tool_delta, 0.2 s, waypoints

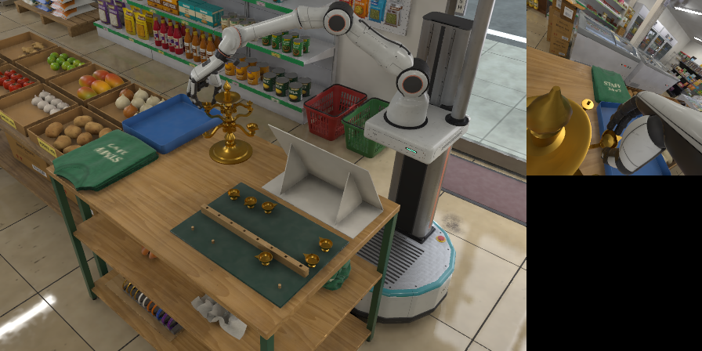R -247 1031 1851, -1 100 -3, -98 -1 -21, 36, tips 22 36 177, 34 93 178, 9 93 178, -14 61 79, -31 59 72. Base. Camera 2041, -1 61 79, 100 1 0

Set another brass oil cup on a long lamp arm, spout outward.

R500500501500500500499t500499500i500501500m500501500r500500500l501500500 B500500500
